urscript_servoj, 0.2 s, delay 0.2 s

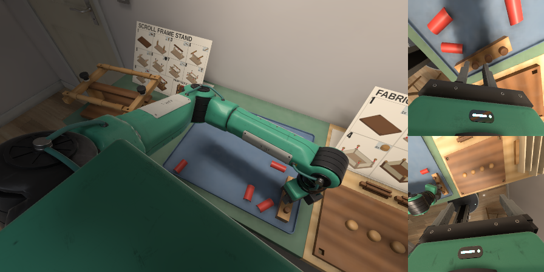R joints 117 65 -93 118 -70 103 -125, 462 -321 387, 0 0 -100, 0 -100 0, 110. L joints 66 11 -88 105 -114 93 -30, 437 -61 64, 0 1 -100, 85 -53 0, 32. Torso joints 667. Base. Head 37 53. Camera 115 42 649, 48 36 -80, 60 -80 0
servoj([2.0352, 1.1350, -1.6292, 2.0678, -1.2220, 1.7926, -2.1754]) # right
rq_move(0) # right
servoj([1.1458, 0.1999, -1.5426, 1.8310, -1.9920, 1.6254, -0.5181]) # left
rq_move(181) # left
set_torso([0.667])
set_base([0.000, 0.000, 0.0000])
set_head([0.6389, 0.9215])

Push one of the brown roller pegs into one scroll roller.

servoj([1.1318, 0.2013, -1.5580, 1.8221, -2.0110, 1.6080, -0.5225]) # left
set_base([0.000, 0.000, -0.0002])
set_head([0.6363, 0.9209])
